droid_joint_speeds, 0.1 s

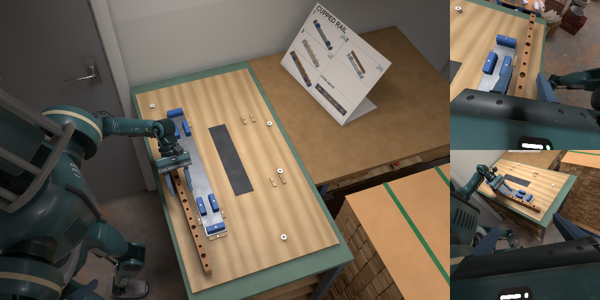R joints 19 67 38 136 -54 92 -3, 274 -239 380, 35 71 -61, 89 -45 0, 110. L joints -10 40 7 131 -100 77 -41, 350 183 103, 29 -72 -63, -93 -38 0, 50. Torso joints 459. Base. Camera 510 -458 1248, -2 58 -82, 100 3 0

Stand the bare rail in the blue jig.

[0.00, 0.00, 0.00, 0.00, 0.00, 0.00, 0.00, 0.00, -0.01, -0.11, -0.24, -0.18, -0.20, -0.15, -0.17, 0.55, 0.000, 0.000, 0.000, 0.00]
